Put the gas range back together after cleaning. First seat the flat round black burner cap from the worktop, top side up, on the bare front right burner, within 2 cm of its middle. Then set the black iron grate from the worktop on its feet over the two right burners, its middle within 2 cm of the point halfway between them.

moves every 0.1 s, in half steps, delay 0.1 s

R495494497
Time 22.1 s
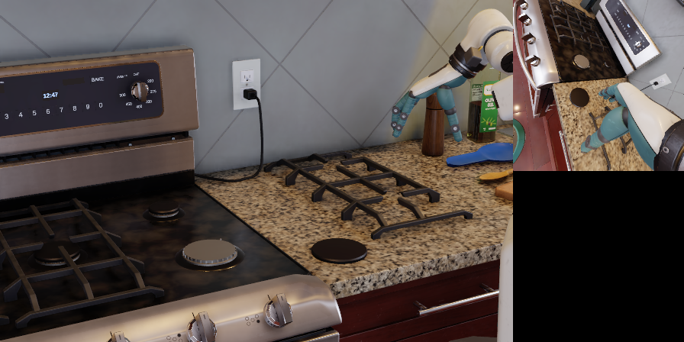C518 R581611648500600500406500535096t515488623i521606624m504606625r487607622l472604602e671607649

Rt500499499i500502499
Rt500492497i500509496m500505498r500503499
Rt499485492i500515491m500514492r500509495l499505497
Rt501480487i500522485m500516489r500515490l499511492
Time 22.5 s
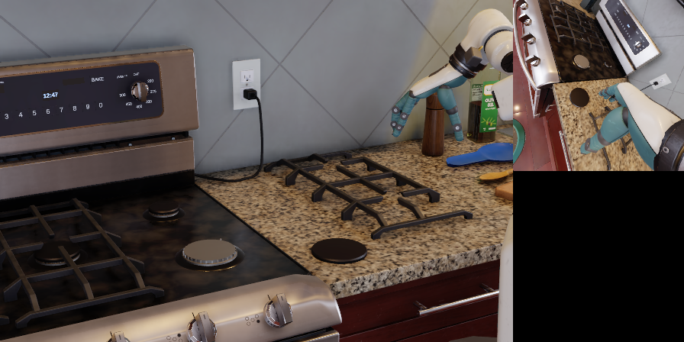C518 R581611648500600500406500535096t515484621i521609623m504609624r487608621l472605602e671607649

Rt501484488m500515488r500517488l498518484
Rt499491492i500510491r500511491l499513488
Rt499495495m500508494r500508494
Rt500498497i500502498r500506495l499504495
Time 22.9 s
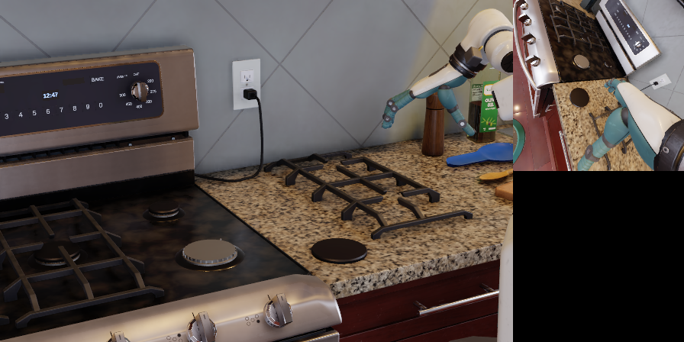C518 R581611648500600500406500535096t515465609i521628609m504626611r487626609l470622588e671607649

Ri500501499
R495490497m500501499e497500505
R495478497e499488504
R497460494e501470504
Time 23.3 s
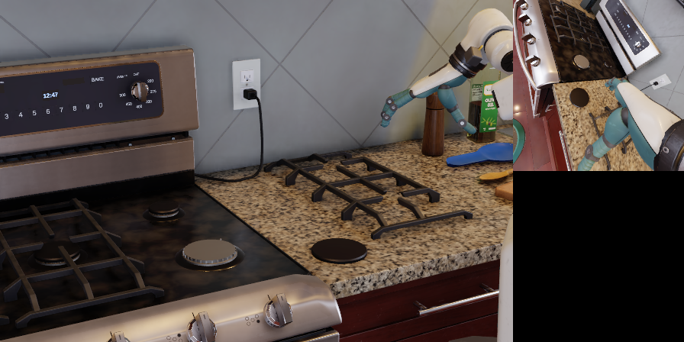C518 R581611649500600500406500535096t515464606i521630607m504630609r487631605l469624585e671607649

R497446494e507444493
R495436495e520412469
R493440495e516420473
R493446495e504448497
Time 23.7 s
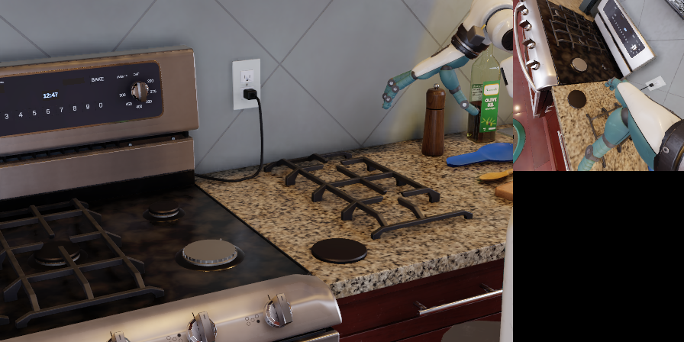C518 R582601648500600500406500535096t515464606i521630607m504630608r487631604l469624585e675593644

R493452497e496464513
R492452499e497462508
R492452499e496462511
R493452497e494466515
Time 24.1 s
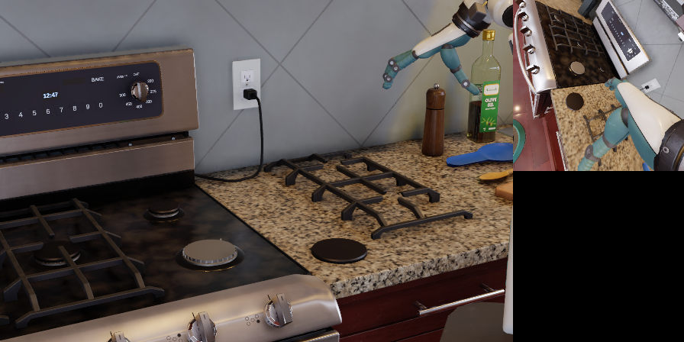C518 R582590648500600500406500535096t515464606i521630607m504630608r487631604l469624585e676578641

R493456495e491474522
R493464495e478502544
R493480497e478518544
Re485516524
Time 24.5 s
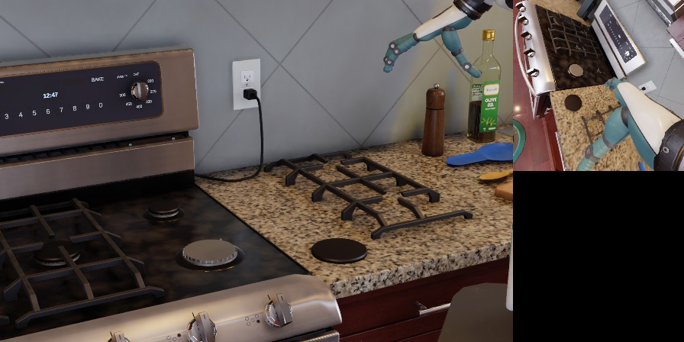C518 R582583648500600500406500535096t515464606i521630607m504630608r487631604l469624585e675574644

hold
hold
hold
hold
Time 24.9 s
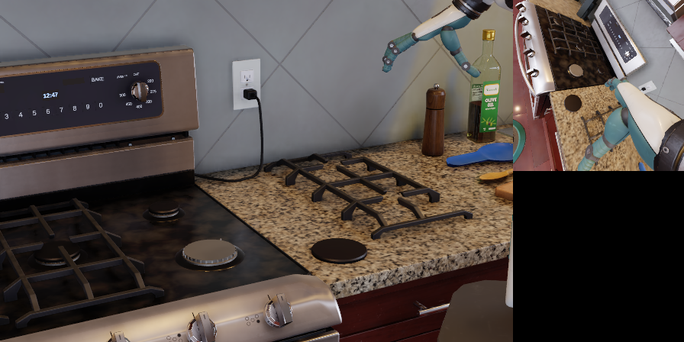C518 R581584648500600500406500535096t515464606i521630607m504630608r487631604l469624585e674575647

hold
R490494501
R483498507502498500500
R473504512502494500500e474522530
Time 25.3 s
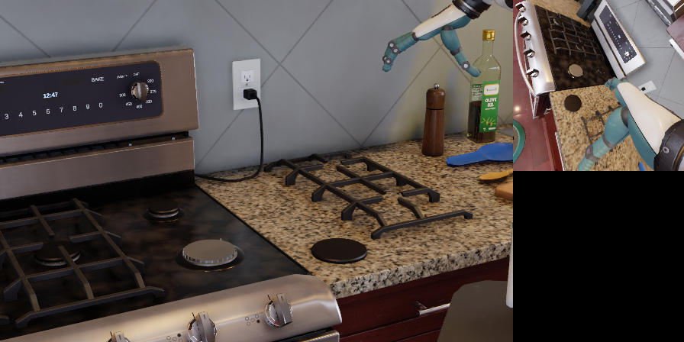C518 R581584649500600500406500535096t515464606i521630607m504630608r487631604l469624585e674575646

R462510518502492502500e462534542
R451516525502490502500e454538547
R442524531502490502500
R435530536505490503500
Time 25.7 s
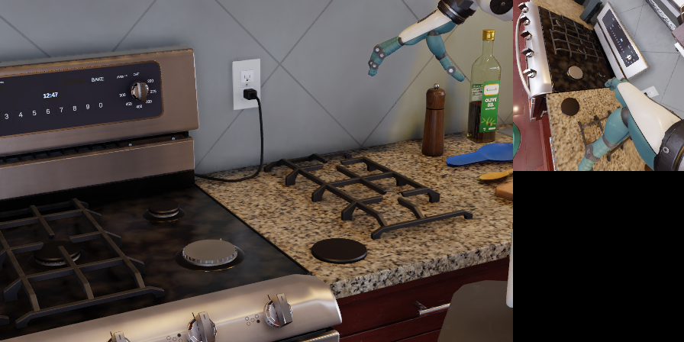C518 R572588655499600501404498528096t515464606i521630607m504630608r487631604l469624585e666580654

R431540536505490503500
R425552539503488504500
R425562539501490504500e431582542
R425572537501492504500e431594536
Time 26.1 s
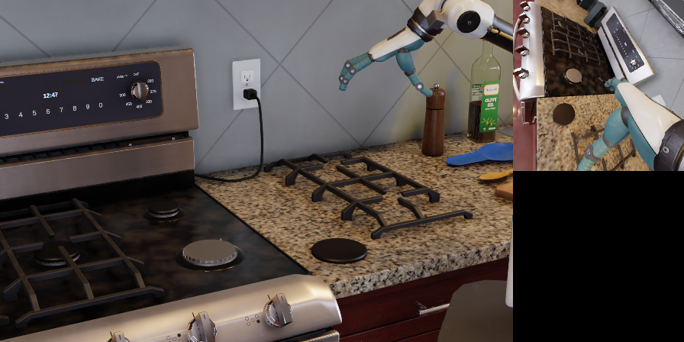C518 R560598662497600503402496521096t515464606i521630607m504630608r487631604l469624585e657589661

R428582535501494504500e433594526
R434588532502496502500e443594514
R441594527500496502500e448594506
R448594520e459590496
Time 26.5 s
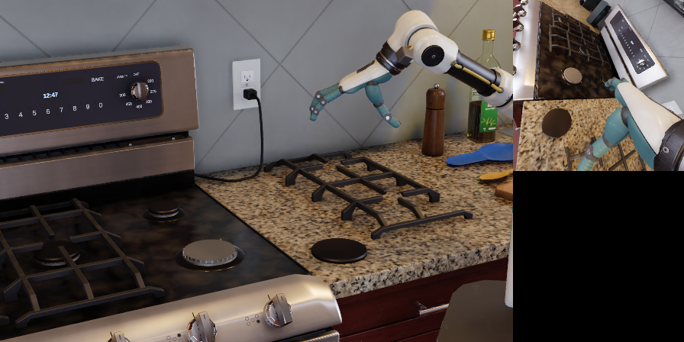C518 R546618671494600502402494517096t515464606i521630607m504630608r487631604l469624585e641614667

R458596514500500500500e468584491
R467590511500500498500
R475584508
R482572503500502498500
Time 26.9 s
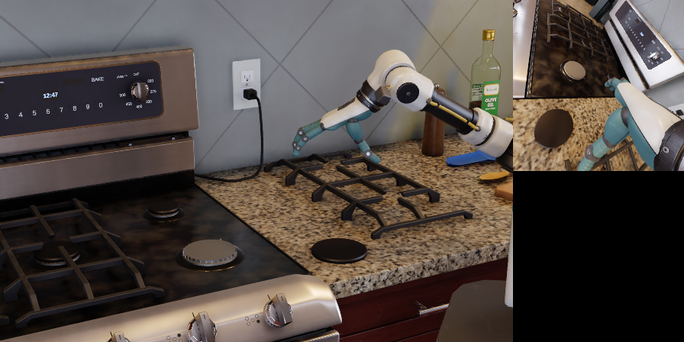C518 R539636673495600501402495517096t515464606i521630607m504630608r487631604l469624585e635627665

R488558500
R492540497500502498500
R495522497
R498508498
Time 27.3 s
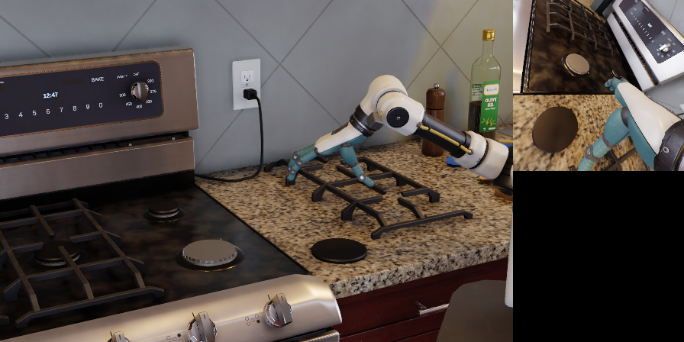C518 R537647674496600500402496518096t515464606i521630607m504630608r487631604l469624585e633637662

R498500498
hold
hold
hold
